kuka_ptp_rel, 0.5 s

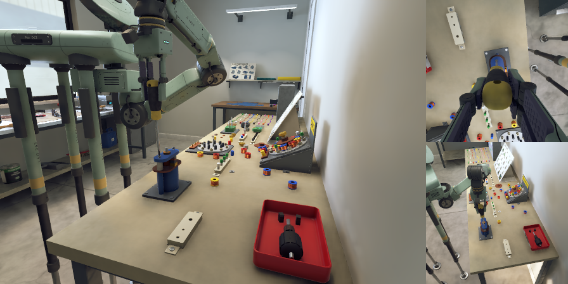R joints 9 117 56 98 55 115 -3, 379 -358 293, 0 -1 -100, -86 51 -1, 31. Torso joints 616. Base. Camera 509 -975 331, 3 96 -26, 100 -3 1

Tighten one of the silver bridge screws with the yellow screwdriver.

PTP_REL {A1 -0.24, A2 -0.17, A3 -0.05, A4 0.09, A5 0.08, A6 -0.18, A7 62.23}
GRIP(21.5)
